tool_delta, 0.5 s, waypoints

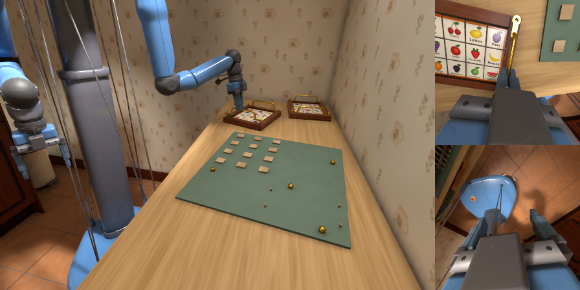R -501 378 606, 0 100 0, -77 0 -63, 94. L 106 347 1092, 17 98 -11, -56 0 -83, 7. Base. Camera 1233, 0 44 90, 100 0 0

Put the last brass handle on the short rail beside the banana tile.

R500500500 L498499511500500500493 B500500500
